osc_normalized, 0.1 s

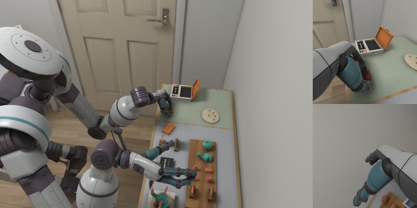R 706 -321 1108, 90 40 -20, 42 -90 8, 119, tips 21 -14 152, 30 130 154, 6 130 155. L 704 191 804, 51 -9 -86, -17 -99 0, 41, tips 22 -16 153, 21 -99 155, 8 -54 93. Base. Camera 620 -791 1874, 1 69 -73, 100 -1 0

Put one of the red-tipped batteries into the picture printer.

[0.000, 0.000, 0.000, 0.000, 0.000, 0.000, -1.00, 0.000, 0.000, 0.000, 0.000, 0.000, 0.000, 0.000, 0.000, 0.000, 0.000, 0.000, 0.000, 0.000, 0.000, 0.000, 0.44, 0.000, -0.009, 0.000, 0.000, 0.009, 0.000, 0.000, 0.000, 0.000, 0.000, 0.000, 0.000]
